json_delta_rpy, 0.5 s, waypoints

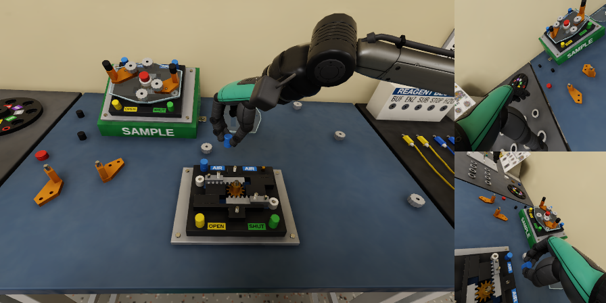R 485 -129 110, 6 6 -100, 81 58 8, 8, tips 16 36 124, 24 60 125, 6 59 126, -10 43 56, -22 41 51. L 496 346 154, 0 0 -100, -99 17 0, 96, tips 15 12 123, 21 -106 124, 4 -106 125, -13 -107 122, -28 -104 102. Base. Head -16 32. Camera 176 -24 379, 69 -23 -69, -26 -96 6

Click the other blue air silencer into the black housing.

{"right": {"position": {"x": -30.2, "y": -72.8, "z": -31.4}, "rotation": {"roll": 0.3, "pitch": 1.0, "yaw": 0.0}, "grip": 0.00, "thumb": {"thumb_x": 0.0, "thumb_y": 11.0, "thumb_z": -4.0}, "index": {"index_x": -1.0, "index_y": -5.0, "index_z": -2.0}, "middle": {"middle_x": 0.0, "middle_y": -8.0, "middle_z": -4.0}, "ring": {"ring_x": -0.2, "ring_y": 0.4, "ring_z": -0.3}, "little": {"little_x": 0.4, "little_y": 0.0, "little_z": 0.1}}, "left": {"position": {"x": 0.1, "y": 0.3, "z": 0.0}, "rotation": {"roll": 0.1, "pitch": 0.0, "yaw": 0.0}, "thumb": {"thumb_x": 0.0, "thumb_y": -0.1, "thumb_z": 0.0}, "middle": {"middle_x": 0.0, "middle_y": 0.1, "middle_z": 0.0}}, "head": {"pan": -0.2, "tilt": -0.1}}
